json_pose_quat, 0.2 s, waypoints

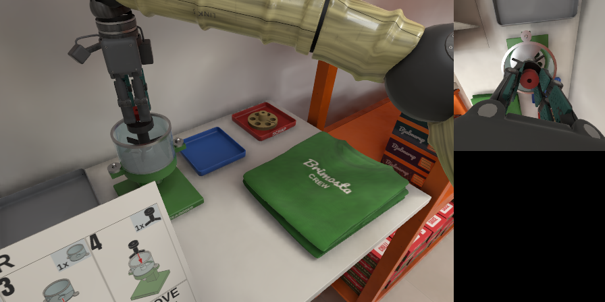R 856 59 260, 1 1 -100, 97 -23 0, 30. Base. Camera 314 109 558, 71 -32 -63, -43 -90 -2
{"arm": {"position": [0.856, 0.059, 0.260], "rotation": [0.001, -0.783, -0.622, -0.005], "gripper": 0.030}, "base": [0.000, 0.000, 0.000]}

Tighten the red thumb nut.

{"arm": {"position": [0.856, 0.059, 0.259], "rotation": [0.002, -0.903, -0.430, -0.001], "gripper": 0.020}}
